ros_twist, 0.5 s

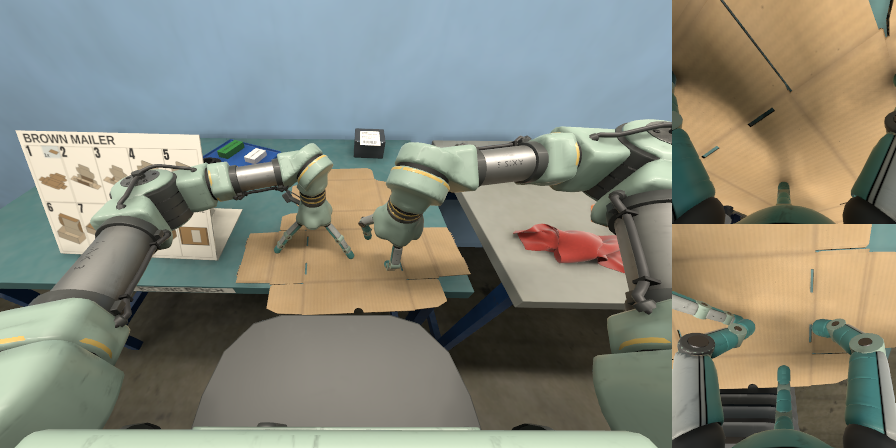R 417 -116 82, 25 0 -97, -48 -87 -12, 73, tips 0 -45 147, 38 22 147, -38 22 147. L 500 55 -6, 0 1 -100, 100 -8 0, 142, tips 0 110 127, 96 -55 128, -97 -56 127. Base. Head 0 47. Camera 102 0 491, 68 0 -73, 0 -100 0

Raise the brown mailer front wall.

right_twist: {linear: {x: 0.000, y: 0.000, z: 0.000}, angular: {x: 0.00, y: 0.00, z: 0.00}}
right_gripper: {position: 0.073}
right_thumb: {thumb_x: 0.000, thumb_y: 0.000, thumb_z: 0.000}
right_index: {index_x: 0.000, index_y: 0.000, index_z: 0.000}
right_middle: {middle_x: 0.000, middle_y: 0.000, middle_z: 0.000}
left_twist: {linear: {x: 0.058, y: 0.011, z: 0.001}, angular: {x: 0.00, y: 0.00, z: 0.00}}
left_gripper: {position: 0.142}
left_thumb: {thumb_x: 0.000, thumb_y: 0.000, thumb_z: 0.000}
left_index: {index_x: 0.000, index_y: 0.000, index_z: 0.000}
left_middle: {middle_x: 0.003, middle_y: 0.002, middle_z: 0.000}
cmd_vel: {linear: {x: -0.055, y: -0.011}, angular: {z: 0.000}}
head: {pan: 0.00, tilt: 0.00}
